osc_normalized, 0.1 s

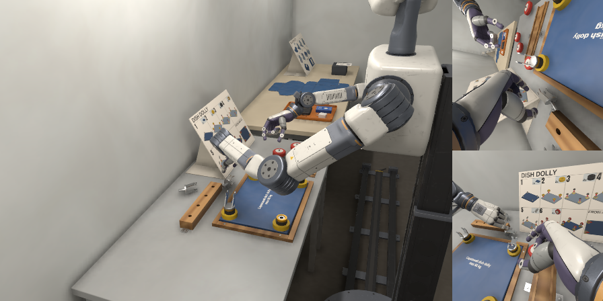R 489 -230 165, 0 70 -71, 100 0 0, 29, tips 15 16 125, 15 77 125, 6 44 74, -10 40 66, -22 39 60. L 616 -56 94, 43 -19 -88, 40 92 0, 29, tips 15 -16 124, 15 -78 126, 6 -43 74, -10 -40 66, -21 -39 59. Base. Camera 88 1218 847, 35 -83 -44, -93 -37 -4

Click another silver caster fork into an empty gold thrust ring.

[0.000, 0.000, 0.000, 0.000, 0.000, 0.000, 0.38, 0.000, 0.000, 0.000, 0.000, 0.000, 0.000, 0.000, 0.000, 0.000, 0.000, 0.000, 0.000, 0.000, 0.000, 0.000, -0.031, 0.030, -0.076, -0.026, -0.068, 0.001, 0.38, 0.000, 0.000, 0.000, 0.000, 0.000, 0.000, 0.000, 0.000, 0.000, 0.000, 0.000, 0.000, 0.000, 0.000, 0.000, 0.000, 0.000, 0.000]
